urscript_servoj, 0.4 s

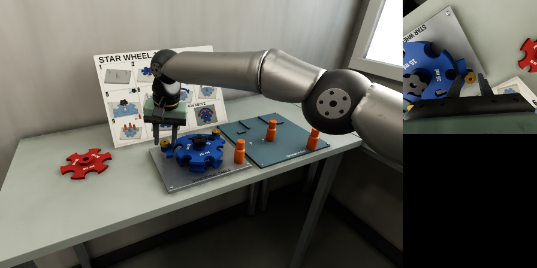R joints 0 71 18 26 -18 76 -126, 803 52 56, 14 1 -99, 72 69 11, 38. Torso joints 506. Base. Camera 336 399 422, 58 -63 -51, -73 -68 0
servoj([0.0008, 1.2384, 0.3164, 0.4568, -0.3106, 1.3218, -2.1923])
rq_move(168)
set_torso([0.506])
set_base([0.000, 0.000, 0.0000])

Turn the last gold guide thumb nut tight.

servoj([0.0068, 1.2387, 0.3375, 0.4617, -0.3286, 1.3179, -2.3916])
rq_move(255)
set_base([0.000, 0.000, 0.0003])
